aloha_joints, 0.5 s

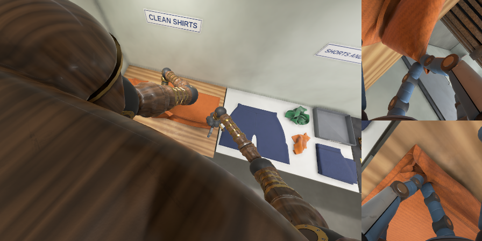R joints 26 29 -93 73 31 -73 -53, 519 20 872, 0 0 -100, -37 93 0, 0, tips 0 -9 182, 116 0 177, 0 9 182, -115 0 177. L joints -13 43 101 65 -82 -102 49, 347 459 977, -72 -28 -64, 37 -93 0, 0, tips 0 10 179, 129 0 171, 0 -10 181, -116 0 177. Torso joints 721. Base. Head 38 70. Camera 80 34 1937, 26 20 -94, 61 -79 0
[-0.222, 0.743, 1.769, 1.136, -1.425, -1.775, 0.847, 0.00, 0.000, 0.010, 0.179, 0.129, 0.000, 0.171, 0.000, -0.010, 0.181, -0.116, 0.000, 0.177, 0.452, 0.512, -1.626, 1.274, 0.532, -1.282, -0.932, 0.00, 0.000, -0.009, 0.182, 0.116, 0.000, 0.177, 0.000, 0.009, 0.182, -0.115, 0.000, 0.177, 0.721, 0.000, 0.000, 0.000, 0.655, 1.227]

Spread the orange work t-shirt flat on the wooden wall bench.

[-0.180, 0.751, 1.742, 1.081, -1.431, -1.773, 0.877, 0.00, 0.000, -0.015, 0.163, 0.130, 0.000, 0.170, 0.000, 0.027, 0.151, -0.115, 0.000, 0.177, 0.428, 0.518, -1.609, 1.254, 0.541, -1.274, -0.935, 0.00, 0.000, 0.023, 0.161, 0.116, 0.000, 0.177, 0.000, -0.032, 0.152, -0.115, 0.000, 0.177, 0.721, 0.000, 0.000, 0.000, 0.655, 1.227]
